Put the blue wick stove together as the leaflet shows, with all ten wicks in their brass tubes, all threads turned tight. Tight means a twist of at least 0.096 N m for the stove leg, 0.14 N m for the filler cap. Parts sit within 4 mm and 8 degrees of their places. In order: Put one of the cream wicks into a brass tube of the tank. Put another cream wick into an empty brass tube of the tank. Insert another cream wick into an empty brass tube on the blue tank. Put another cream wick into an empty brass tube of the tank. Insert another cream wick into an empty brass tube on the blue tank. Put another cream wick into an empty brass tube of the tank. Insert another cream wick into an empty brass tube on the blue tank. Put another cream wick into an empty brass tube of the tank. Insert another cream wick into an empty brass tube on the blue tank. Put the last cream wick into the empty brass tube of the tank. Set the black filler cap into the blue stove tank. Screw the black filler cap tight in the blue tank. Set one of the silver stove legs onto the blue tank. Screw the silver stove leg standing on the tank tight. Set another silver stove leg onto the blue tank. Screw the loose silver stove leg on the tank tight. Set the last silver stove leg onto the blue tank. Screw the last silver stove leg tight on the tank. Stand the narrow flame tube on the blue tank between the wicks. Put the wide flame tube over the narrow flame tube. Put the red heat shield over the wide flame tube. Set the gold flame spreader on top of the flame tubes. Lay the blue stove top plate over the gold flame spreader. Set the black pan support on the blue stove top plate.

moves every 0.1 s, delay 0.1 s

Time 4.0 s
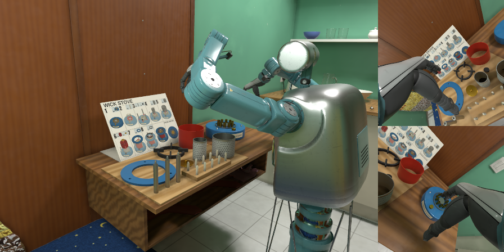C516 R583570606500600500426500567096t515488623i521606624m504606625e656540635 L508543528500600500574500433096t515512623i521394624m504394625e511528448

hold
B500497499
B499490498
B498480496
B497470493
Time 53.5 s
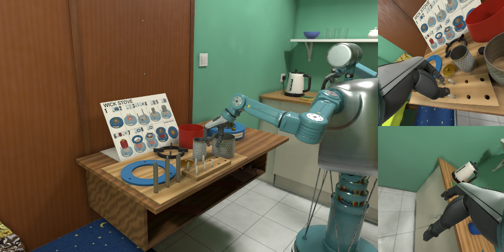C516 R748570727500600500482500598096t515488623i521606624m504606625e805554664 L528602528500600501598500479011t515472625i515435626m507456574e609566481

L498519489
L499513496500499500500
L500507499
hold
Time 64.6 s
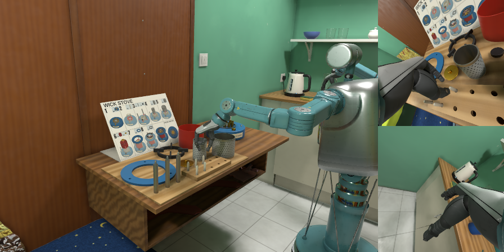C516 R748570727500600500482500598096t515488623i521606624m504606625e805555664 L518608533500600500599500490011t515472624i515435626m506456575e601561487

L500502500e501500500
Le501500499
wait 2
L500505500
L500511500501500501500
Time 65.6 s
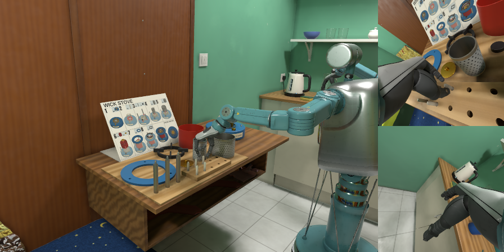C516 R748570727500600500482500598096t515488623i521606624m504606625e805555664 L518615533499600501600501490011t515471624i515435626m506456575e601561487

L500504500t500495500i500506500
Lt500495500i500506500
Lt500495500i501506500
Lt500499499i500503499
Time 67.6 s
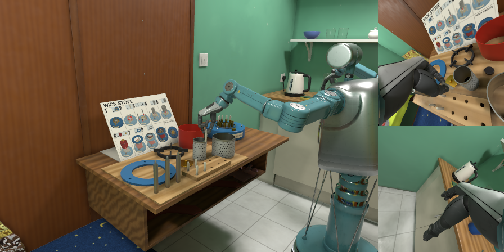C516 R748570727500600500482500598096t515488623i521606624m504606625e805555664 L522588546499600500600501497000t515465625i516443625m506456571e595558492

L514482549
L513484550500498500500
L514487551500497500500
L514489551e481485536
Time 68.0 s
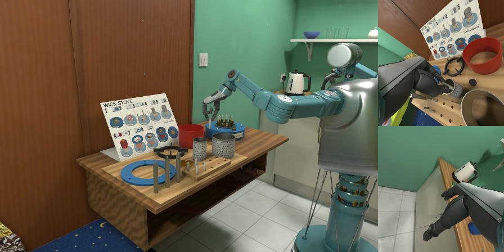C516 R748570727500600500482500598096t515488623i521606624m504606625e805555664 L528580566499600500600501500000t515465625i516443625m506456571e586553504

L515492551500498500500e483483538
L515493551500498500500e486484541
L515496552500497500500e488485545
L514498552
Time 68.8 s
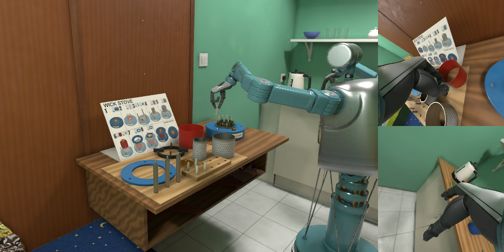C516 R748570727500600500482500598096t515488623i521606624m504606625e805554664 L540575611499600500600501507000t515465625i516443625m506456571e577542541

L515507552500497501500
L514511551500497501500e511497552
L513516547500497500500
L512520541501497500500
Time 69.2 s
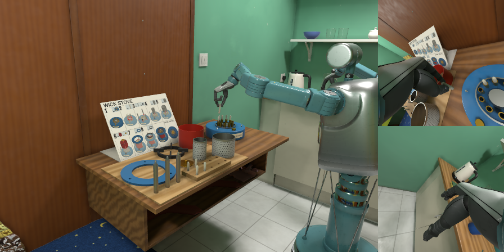C516 R748570727500600500482500598096t515488623i521606624m504606625e805554664 L546579633498600500599502512000t515465625i516443625m506456571e579541563

L508524528501497501500
L504525515500497501500
L501520506
L500514502
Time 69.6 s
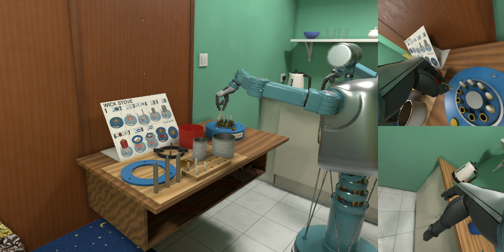C516 R748570727500600500482500598096t515488623i521606624m504606625e805554664 L550588645498600499599502517000t515465625i516443625m506456571e584545577

L500507500
hold
hold
hold
hold
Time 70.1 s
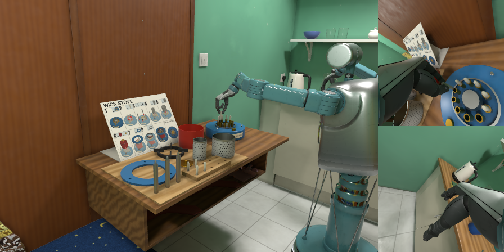C516 R748570727500600500482500598096t515488623i521606624m504606625e805554664 L550592646498600500598502517000t515465625i516443625m506456571e584547577

L501504499
L501507498
L500510499
L500511500
L500515500
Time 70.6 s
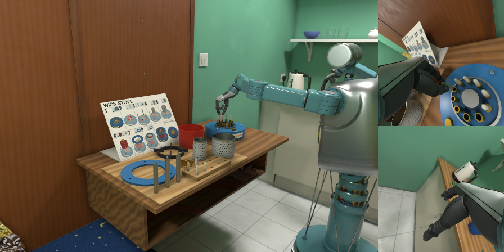C516 R748570727500600500482500598096t515488623i521606624m504606625e805554664 L550594645498600500598502517000t515465625i516443625m506456571e583548577

L500517500t500498499m500500499
L499516500t500499500i500501500
L499512500t500501500i500499500m500500501e500502501
L500507500t500501500i500499500m500500501
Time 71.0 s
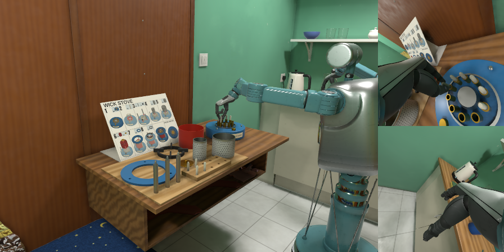C516 R748570727500600500482500598096t515488623i521606624m504606625e805554664 L550601645498600500598502517001t515465625i516443626m506456571e583551577

Lt500502500i500498500
L500500500t500503500i499497500
Lt500503500i499496500
Lm500500501
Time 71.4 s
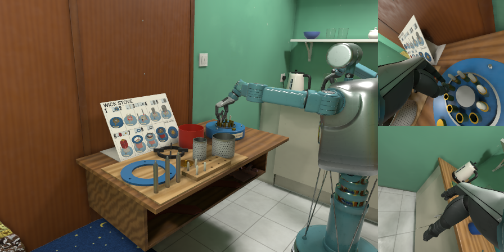C516 R748570727500600500482500598096t515488623i521606624m504606625e805554664 L550603645498600500598502517004t515467625i516441626m506456572e583551577

Li500498500m500500502
hold
hold
hold
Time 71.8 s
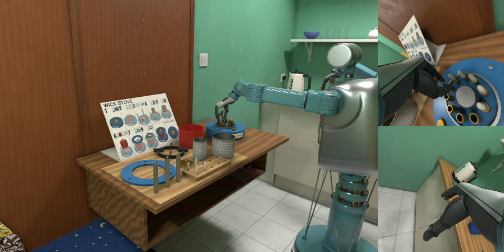C516 R748570727500600500482500598096t515488623i521606624m504606625e805554664 L550603645498600500598502517007t515469625i516438626m506456573e583551577

hold
Lm500501501
hold
L500494500
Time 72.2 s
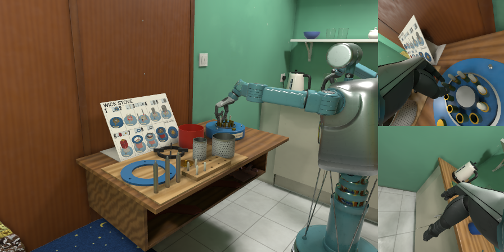C516 R748570727500600500482500598096t515488623i521606624m504606625e805554664 L550603645498600500598502517007t515469625i516438626m506456574e583551577

L500486500t500499500
L499478497500499500500t500503500i499497500
L498474493
L496477481i500497500
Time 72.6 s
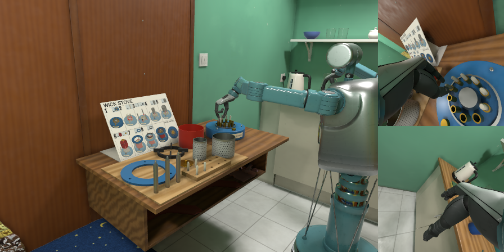C516 R748570727500600500482500598096t515488623i521606624m504606625e805554664 L550597645498600500598502518007t515469625i515438626m506457575e583549576

L492483467
L489489455500499499500i500499500
L487493449e488495450
L487496446
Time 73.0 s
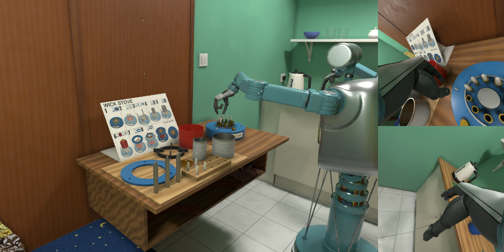C516 R748570727500600500482500598096t515488623i521606624m504606625e805554664 L547589632498600500598502518011t515472625i515435625m506457575e579546564

L487497445
L487499445
L487499446
L487500446
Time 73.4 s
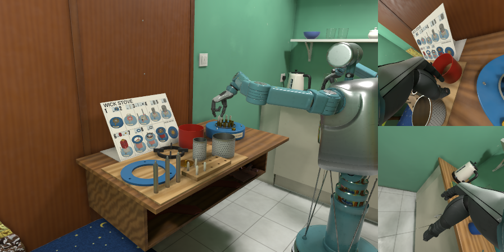C516 R748570727500600500482500598096t515488623i521606624m504606625e805554664 L541588609498600500598502519011t515472625i515435625m506457575e576547541

L486501445
L486502445500499499500
L487503446
L487504446
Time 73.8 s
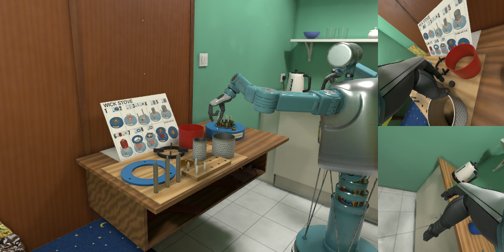C516 R748570727500600500482500598096t515488623i521606624m504606625e805554664 L536588586499600500598501519011t515472625i515435625m506457575e579550520

L487505445
L487506445
L487506446
L487507446e523511469
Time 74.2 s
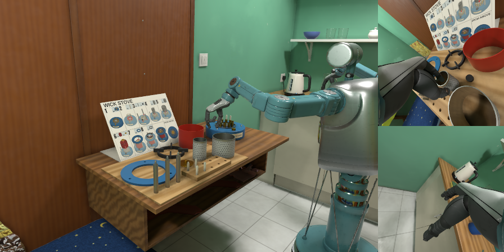C516 R748570727500600500482500598096t515488623i521606624m504606625e805554664 L530591562499600500598501519011t515472625i515435625m506457575e588554502

L487509446500499500500e522513472
L487511447e522512476
L487512447e520509478
L488515448e520508482
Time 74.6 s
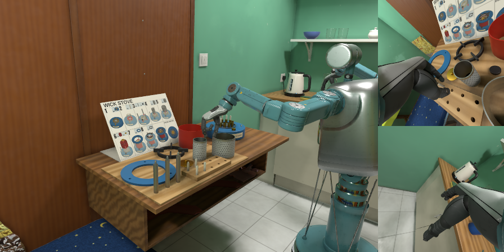C516 R748570727500600500482500598096t515488623i521606624m504606625e805555665 L525594539500600500598500520011t515472625i515435625m506457575e597559490

L488518451
L490522461
L493523472500499500500
L496521483
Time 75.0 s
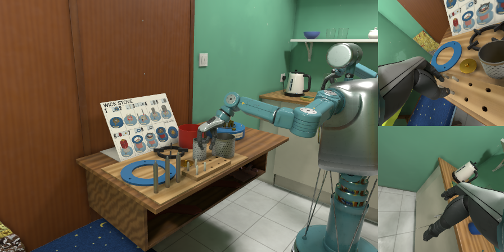C516 R748570727500600500482500598096t515488623i521606624m504606625e805554664 L520602519500600500598500520011t515472625i515435625m506457575e605562484

L498516493
L500510499
hold
L500501500
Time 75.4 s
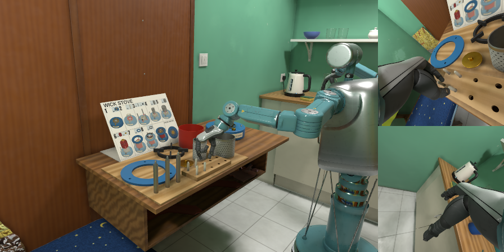C516 R748570727500600500482500598096t515488623i521606624m504606625e805554664 L519609515500600500598500521011t515472625i515435625m506457575e606562483

hold
hold
L500501500
L500505500
L500510500499500500500
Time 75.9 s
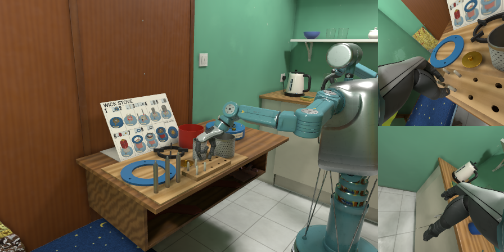C516 R748570727500600500482500598096t515488623i521606624m504606625e805554664 L519609515500600500598500521011t515472625i515435625m506457575e606562483

L500514500
L500515500t500496500i500503500
L500512500t500494500i500505500
L500508501t500494500i500505500
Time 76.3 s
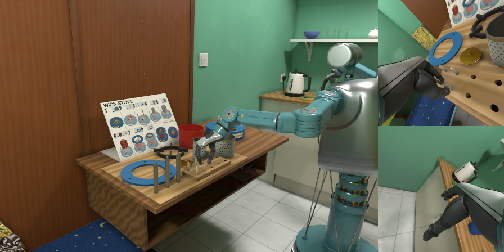C516 R748570727500600500482500598096t515488623i521606624m504606625e805554664 L519615515500600499598500521009t515470625i515436626m506457575e606562483

Lt500494500i500506500e499504500
L500501500t500495500i501506500
Lt500495500i501506500
Lt500497499i500503499m500500499
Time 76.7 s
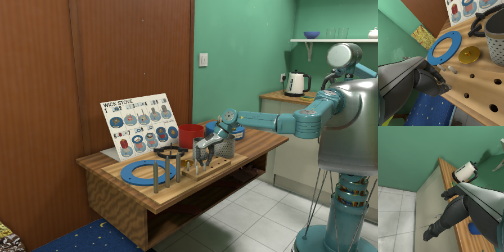C516 R748570727500600500482500598096t515488623i521606624m504606625e805554664 L519617515500600500598500521000t515464625i516442626m506457575e606563483

Lm500500498
Lm500500497
hold
Lm500500498
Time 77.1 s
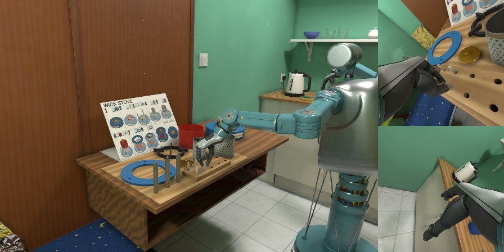C516 R748570727500600500482500598096t515488623i521606624m504606625e805554664 L519617515500600500598500521000t515464625i516442626m506457572e606563483

hold
hold
L500492500
L500482500
L501471502500501500500
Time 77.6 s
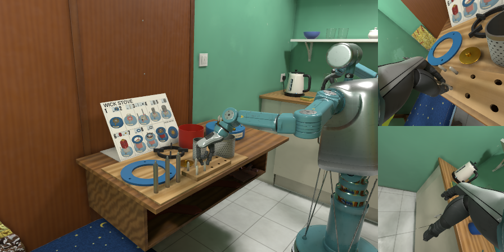C516 R748570727500600500482500598096t515488623i521606624m504606625e805554664 L519614515500600500598500521000t515464625i516442626m506457571e606563483

L503464507500502500500
L507463518500506500500
L511465530500510500500
L514470540500512500500e491500506
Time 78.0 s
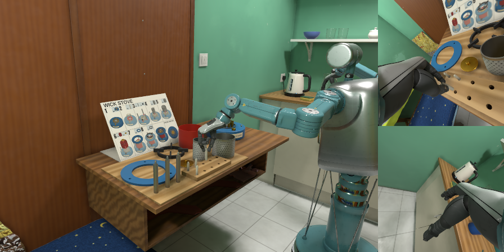C516 R748570727500600500482500598096t515488623i521606624m504606625e805554664 L521600520499600500599501515000t515464625i516442626m506457571e606561483

L516475545500512500500
L517479547500512500500
L518482548500511499500
L518485549500510499500
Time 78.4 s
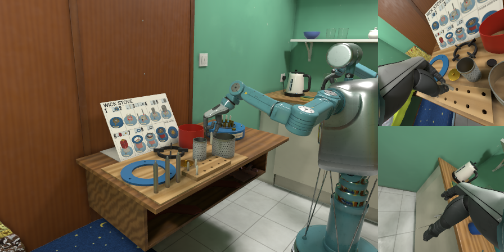C516 R748570727500600500482500598096t515488623i521606624m504606625e805554664 L528589539499600499600501497000t515464625i516442626m506457571e602560486

L518487550500509500500
L518488550500508500500
L519489550501506500500
L519490551501505500500
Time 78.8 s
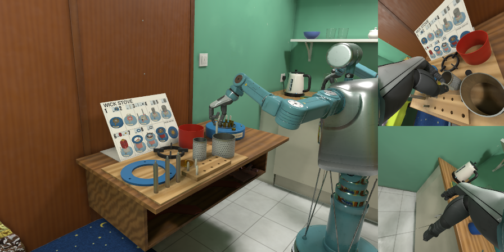C516 R748570727500600500482500598096t515488623i521606624m504606625e805554664 L535584560499600499599501485000t515464625i516442626m506457571e594557493

L518491551500504500500
L518493551
L518494551501501500500
L519494551e482486539
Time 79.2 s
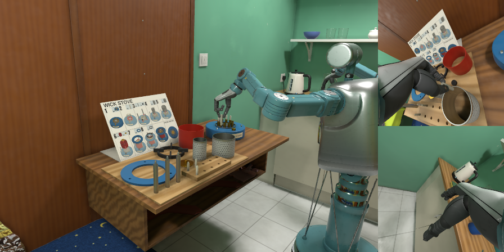C516 R748570727500600500482500598096t515488623i521606624m504606625e805554664 L543580582499600500598501480000t515464625i516442626m506457571e585552506

Re499501501 L519495551500499500500e484483544
L519496551500497500500
L518498551500496500500
L518498551501495500500
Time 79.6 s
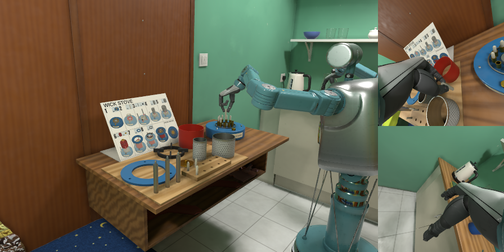C516 R748570727500600500482500598096t515488623i521606624m504606625e805555664 L551578604499600500599501483000t515464625i516442626m506457571e578546525

L519499551501493500500
L519501552500492500500e502489560
L519503552500491500500e507490560
L519505551500490501500
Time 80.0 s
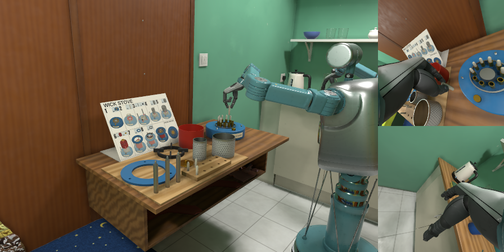C516 R748570727500600500482500598096t515488623i521606624m504606625e805555664 L559578626499600500600501493000t515464625i516442626m506457571e577542549

L519507550501489501500
L517512547501488501500
L516515543500488500500t501497499m500500499
L512520531500491500500
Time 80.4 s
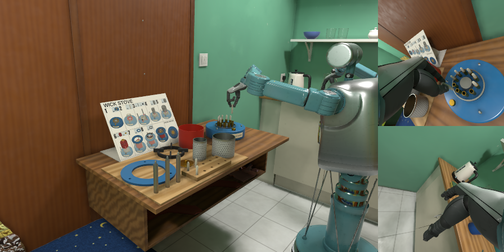C516 R748570727500600500482500598096t515488623i521606624m504606625e805555664 L567582647498600500599502511000t515464625i516442626m506457571e583541574

L507523518501495501500
L502520507501498501500
L500514502e501502503
L500506500500500500500e500499500
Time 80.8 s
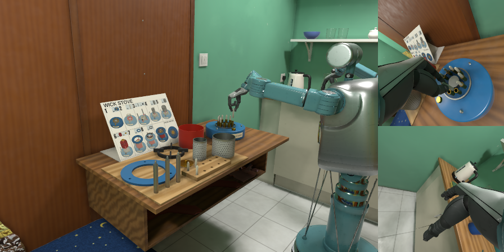C516 R748570727500600500482500598096t515488623i521606624m504606625e805555664 L570591654498600500598502518000t515464624i516442626m506456570e589546585

hold
L500500500
hold
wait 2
L499504499
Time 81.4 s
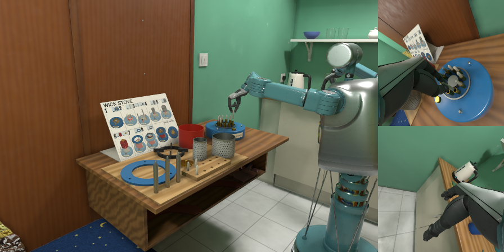C516 R748570727500600500482500598096t515488623i521606624m504606625e805555664 L570592654498600500598502518000t515464624i516442626m506457570e589546585

L498508499
L498510499
L499511499
L500515500
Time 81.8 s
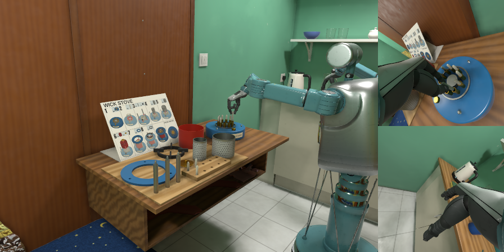C516 R748570727500600500482500598096t515488623i521606624m504606625e805555664 L569595653498600500598502518000t515464624i516442626m506457570e588547585

L501518501t500498499
L501517501t500499500i500501500
L501513500t500501500i500499500
L500507500t500501500i500498500
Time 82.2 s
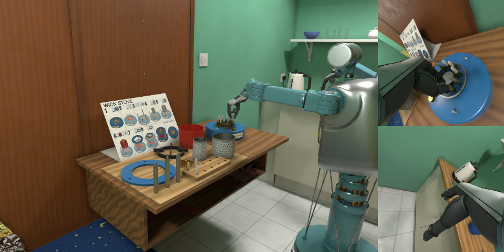C516 R748570727500600500482500598096t515488623i521606624m504606625e805555664 L569602654498600500598502518000t515465625i516442626m506457570e588551585

L500502500t500502500i500498500
Lt500503500i499497500
Lt500503500i499496500m500500501
Lm500500502
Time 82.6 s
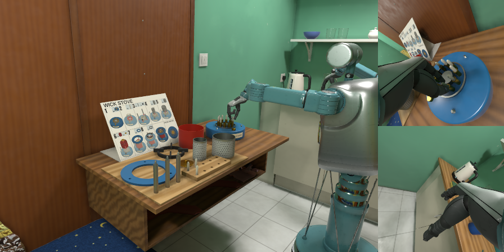C516 R748570727500600500482500598096t515488623i521606624m504606625e805555664 L569603654498600500598502518004t515467625i515440626m506457570e588552585

Li500498500m500500502
L500499500m500500502
L500492500m500500502
L500483499t500502500i500499500
